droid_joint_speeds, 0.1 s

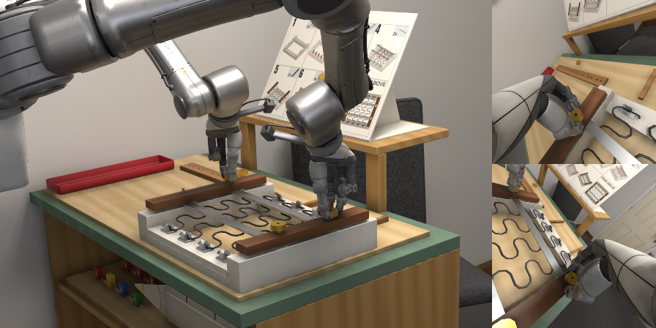R joints 98 56 -122 95 -109 18 -131, 647 -187 110, 0 0 -100, 88 47 0, 30, tips 15 27 134, 26 74 136, 7 74 135, -11 44 71. L joints 97 34 -115 104 75 -82 157, 650 137 109, 0 0 -100, -42 -91 1, 30, tips 15 -27 134, 26 -74 135, 7 -73 135, -11 -43 71. Torso joints 752. Base. Camera -288 -1266 592, 55 79 -26, 81 -58 -5

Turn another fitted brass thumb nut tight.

[0.00, 0.00, 0.00, 0.00, 0.00, 0.00, 0.00, 0.77, 0.006, 0.019, 0.000, 0.000, -0.030, 0.000, 0.000, -0.024, 0.000, 0.000, 0.000, 0.000, 0.00, 0.00, 0.00, 0.00, 0.00, 0.00, 0.00, 0.77, 0.006, -0.023, 0.000, 0.000, 0.025, 0.000, 0.000, 0.020, 0.000, 0.000, 0.000, 0.000, 0.000, 0.000, 0.000, 0.00]
